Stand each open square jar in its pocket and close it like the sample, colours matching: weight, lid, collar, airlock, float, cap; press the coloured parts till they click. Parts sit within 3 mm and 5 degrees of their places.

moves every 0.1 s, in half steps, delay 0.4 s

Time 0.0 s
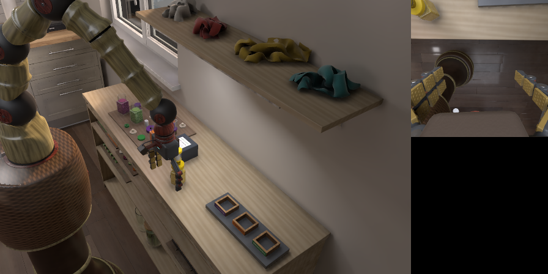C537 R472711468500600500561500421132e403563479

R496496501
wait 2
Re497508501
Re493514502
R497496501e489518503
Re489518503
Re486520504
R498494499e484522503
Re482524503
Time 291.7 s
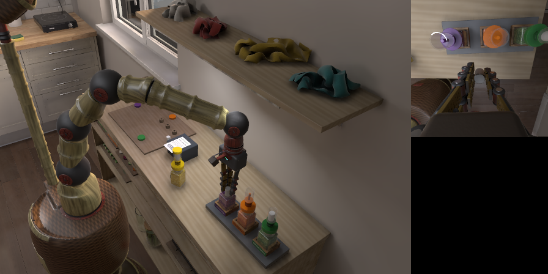C537 R529719466500600500561500421020e428630485

R540494492
R526496492
R514498496
R504496499
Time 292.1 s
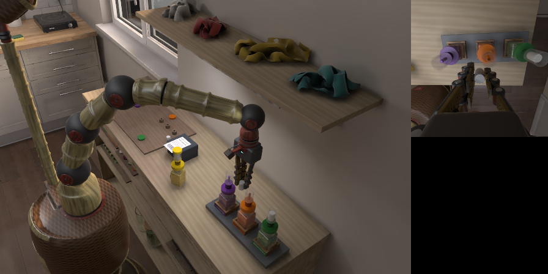C537 R542715470500600500561500421020e438636485

R500496500
hold
hold
hold
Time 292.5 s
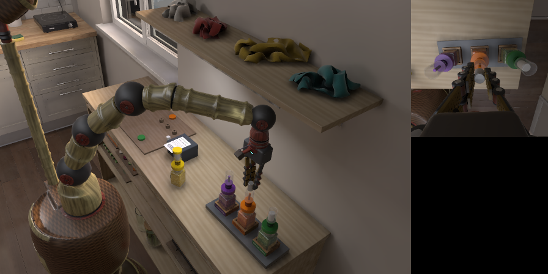C537 R549715469500600500561500421020e444640484

hold
hold
R493496502
R492496504
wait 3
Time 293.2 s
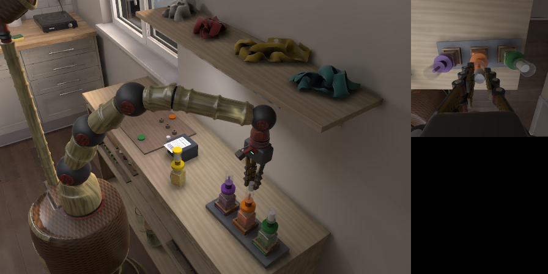C537 R549715469500600500561500421020e445640484

R498496499
hold
R496498499
R496506499
R496512499
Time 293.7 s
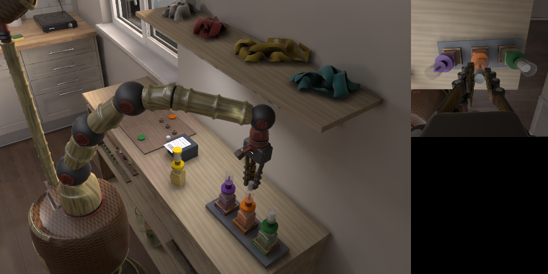C537 R549715469500600500561500421020e444640485

R498516499
R496514501
R496508501
R496502501500500500511
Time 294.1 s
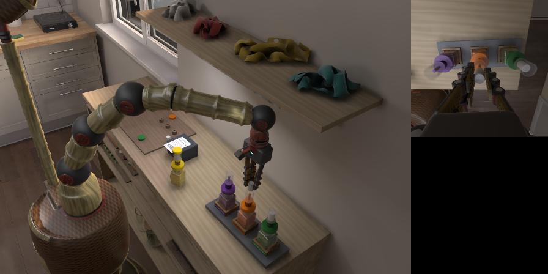C537 R549716469500600500561500421020e444640484

hold
hold
hold
hold
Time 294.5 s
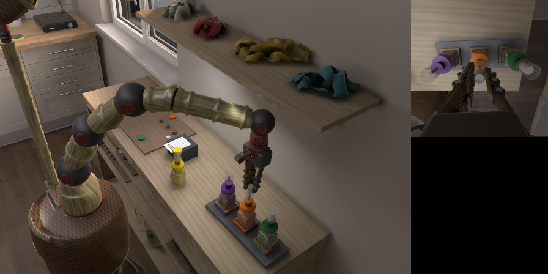C537 R549719469500600500561500421020e445640484

hold
hold
hold
hold
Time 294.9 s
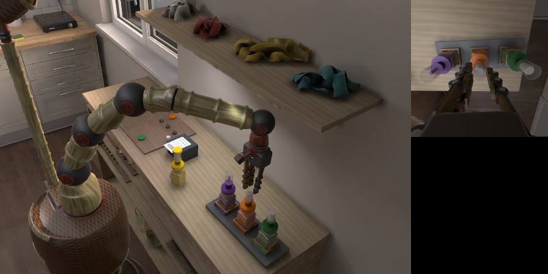C537 R549720469500600500561500421032e445640484

hold
hold
hold
hold
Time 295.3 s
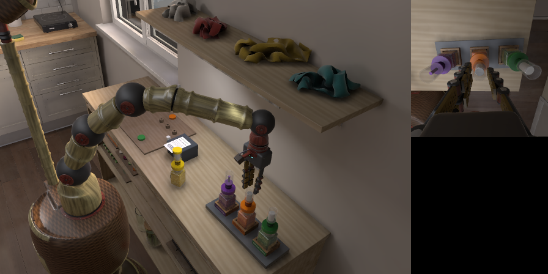C537 R549720469500600500561500421032e445640484

hold
R494488504
R490482511500500500506
R478478529500498500500
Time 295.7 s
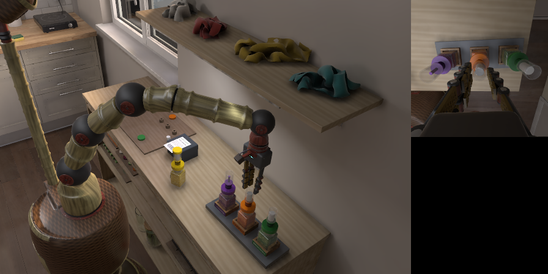C537 R549720469500600500561500421031e445640484

R466484546500496500500
R455486567500492500500
R446490579500490500500
R440492586500488500500
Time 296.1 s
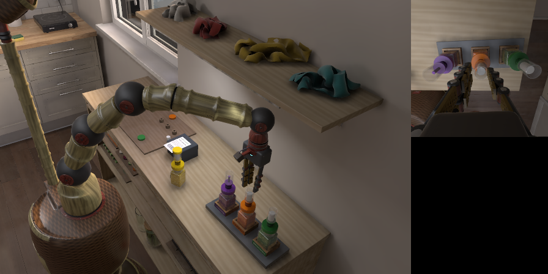C537 R548718470500600500561500421032e444640485

R440496586500486500500
R443496584502484501500
R443498582502484501500
R443498582502482501500
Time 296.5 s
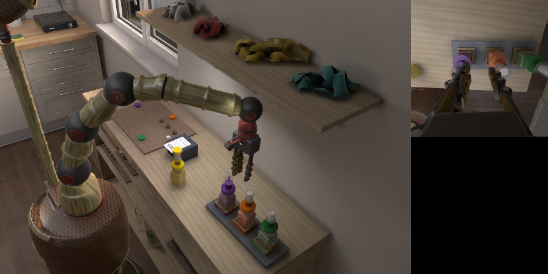C537 R539716484500600500565500424038e436634490

R443498584502482501500
R443498584502480501500
R440502586500480500500
R440502587500478500500
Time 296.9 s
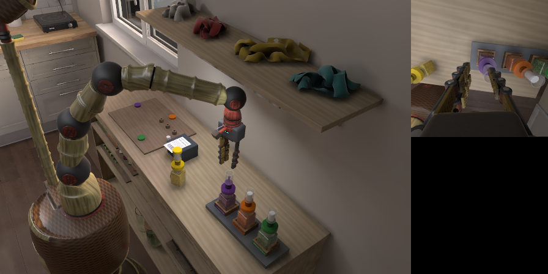C537 R528716501500600500573499432038e425629496

R438504591502478501500
R436508593501476503500
R435512594501476503500
R435514596502476501500
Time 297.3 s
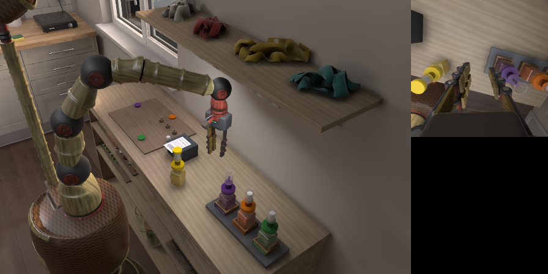C537 R516717518501600499582499443038e416625501

R436514597502474501500
R435518594502474501500
R437522595502474501500
R436524593502476501500
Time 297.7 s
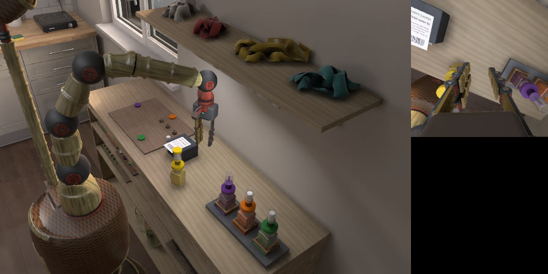C537 R504720537500600499590500457038e408623505

R438526593502476501500
R438526591502476501500
R438528591502476501500
R438530591501478503500
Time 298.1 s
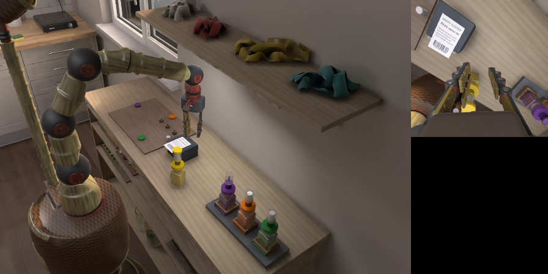C537 R491724557501600499597499474038e403623508

R439532589501480503500
R445534583502482501500
R450534576504482501500
R455536567504486501500
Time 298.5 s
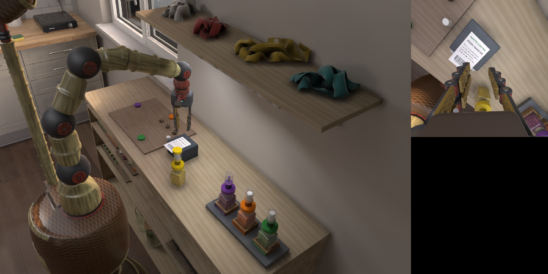C537 R479730576501600499600499491038e401624513

R462540559502488501500
R469544551502490501500
R473548544502490501500
R477548532502492501500
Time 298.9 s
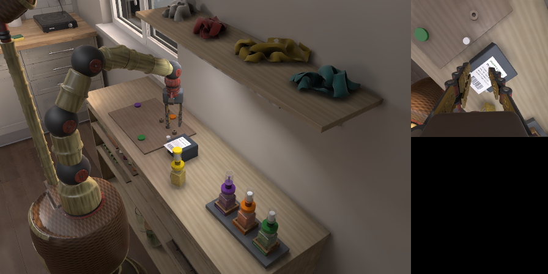C537 R467737593500600499600500504038e402626521

R482550523502494501500
R489546513
R494538506502498501500
R497526501
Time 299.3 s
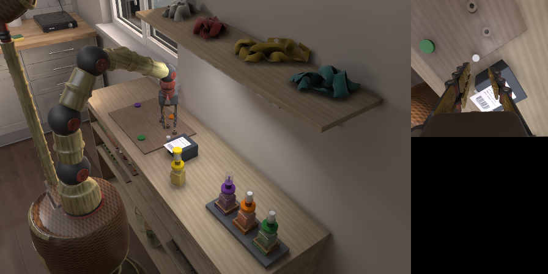C537 R461747603500600499599500511038e403629528

R498516499
R499506497
hold
hold
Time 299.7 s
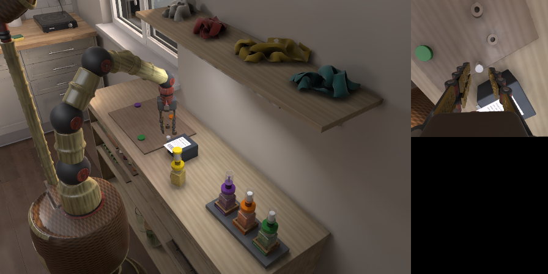C537 R459756607500600500599500513038e406632533

hold
hold
R501496496
R504496495
hold
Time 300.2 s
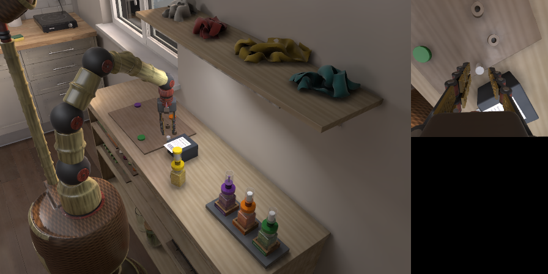C537 R459758607500600500599500513038e406633534

hold
hold
R499508497
R499520497
R497530497
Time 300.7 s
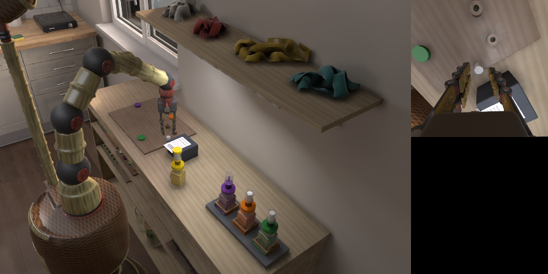C537 R459758606500600500599500513038e406633534

R498532499
R499530497
R499524497500500500483
R501516498
R501508498
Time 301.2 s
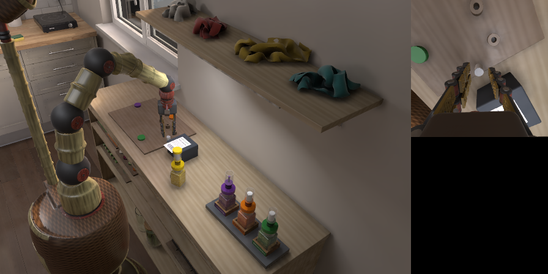C537 R459762606500600500599500513038e407634536

hold
R499498496
hold
hold
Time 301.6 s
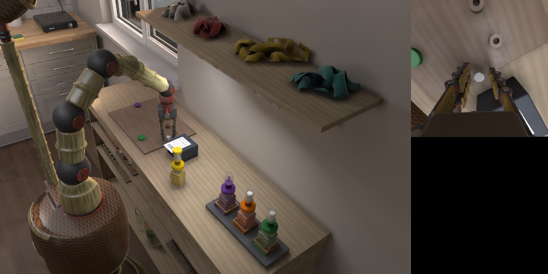C537 R459768607500600500599500513038e409636538

hold
hold
hold
hold
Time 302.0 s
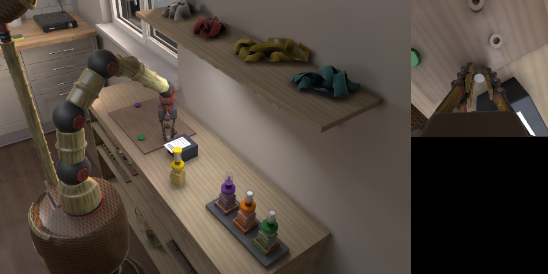C537 R459769606500600500599500513021e409636538

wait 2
R499482497
R499462497
R499438497500504500500
R499422497500506500500
R501412496500510500500
R502412494500510500500
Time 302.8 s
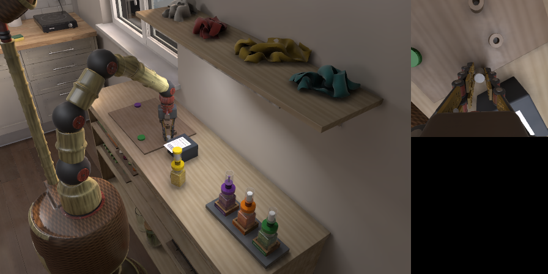C537 R459767606500600500599500513021e409636538

R504416489500512500500
R507420485500512500500
R511424480500512500500
R515430473500512500500
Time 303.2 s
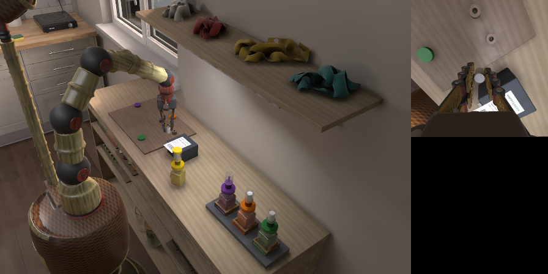C537 R459752606500600500600500508021e405631533

R517438468499512502500
R521444463500512500500
R525452458500514500500
R529458451500514500500
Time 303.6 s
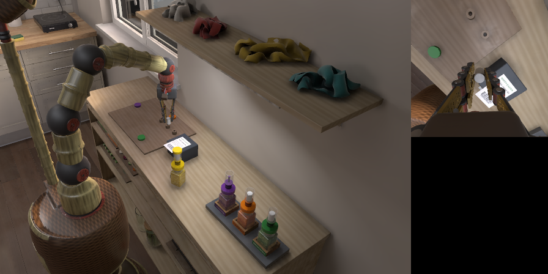C537 R461736604500600500600500500021e401627527

R533462446500514500500
R535470438498516499500
R540476429498518499500
R545480422500520500500
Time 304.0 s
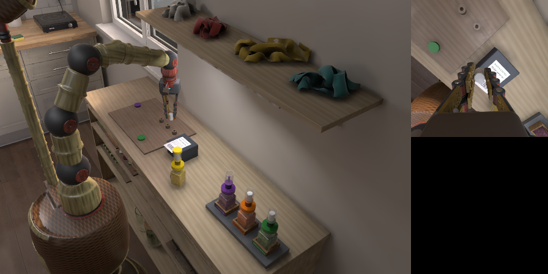C537 R465726596500600501600500491021e399624521

R552486414500522500500
R557490405498524499500
R560492400498526499500
R562492401498526499500
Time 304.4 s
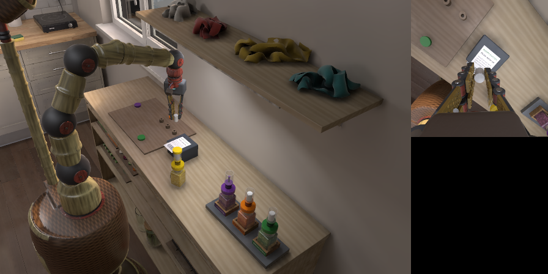C537 R473720584500600500598500479021e399623515

R563492399498528499500
R561492398498528499500
R561492398498526499500
R561492398498526499500
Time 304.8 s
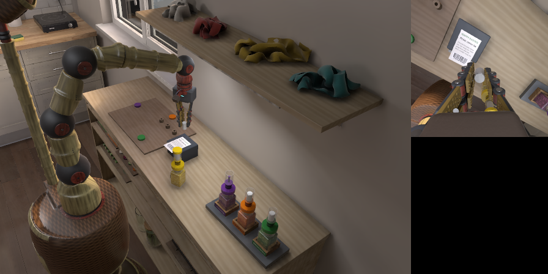C537 R485719565500600501593501463021e399622510

R561492398499526497500
R563492399499524497500
R561492398498524499500
R563492399498522499500
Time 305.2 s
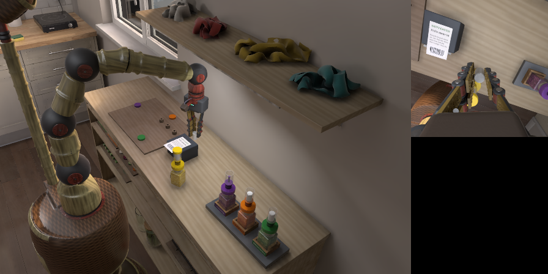C537 R497718545499600501584501446021e403622506

R560494400498520499500
R559492404499518497500
R555492411499516497500
R548492419498514499500
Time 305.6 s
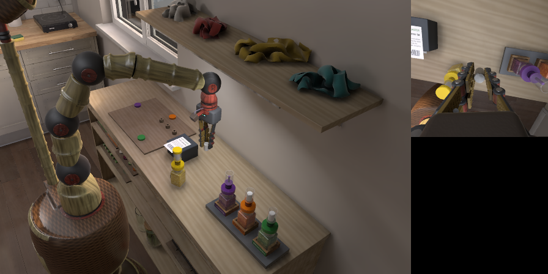C537 R510717524499600501573501432021e409623502

R540494431498510499500
R534494442498508499500
R528494454
R520494465
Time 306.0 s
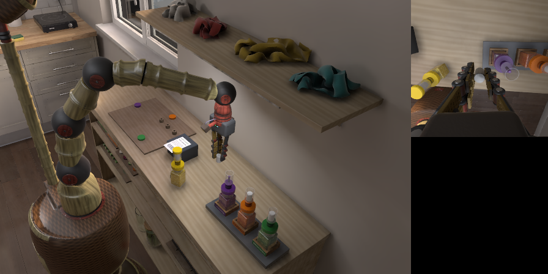C537 R522716505500600501565501424021e418626498

R513494475499500497500
R508494484
hold
hold
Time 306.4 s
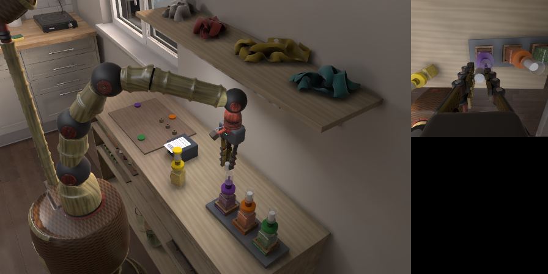C537 R529715494499600501561501421021e425628494

hold
hold
hold
R495496503
